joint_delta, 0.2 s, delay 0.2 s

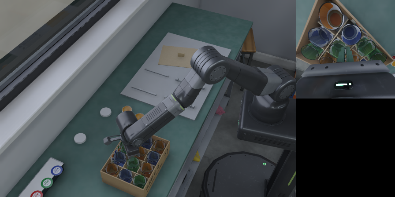R joints -41 64 57 1 59 5, 590 380 898, -1 1 -100, 58 -82 -1, 4. Torso joints 535. Base. Camera 292 1100 2066, 20 -66 -72, -96 -28 -1

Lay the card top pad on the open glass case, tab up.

R500491500500509500515 B500500500
